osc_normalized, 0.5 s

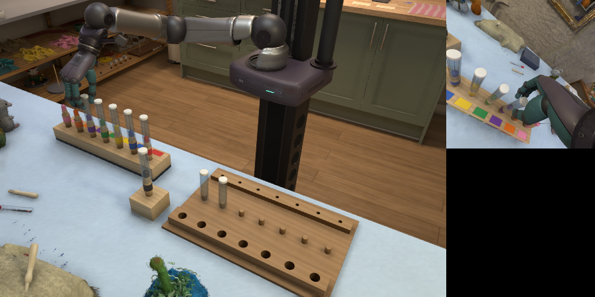R 603 -244 162, 2 0 -100, 99 17 2, 22, tips 14 27 125, 24 64 125, 7 63 126, -10 43 56, -22 42 51. Base. Camera 1062 639 666, -63 -52 -58, -64 77 1

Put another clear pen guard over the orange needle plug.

[-0.025, 0.208, 0.308, 0.000, 0.000, 0.000, -0.12, 0.006, -0.048, -0.004, -0.003, 0.060, 0.000, 0.000, 0.064, -0.001, 0.001, -0.011, 0.037, 0.000, -0.006, 0.032, 0.000, 0.000, 0.000]
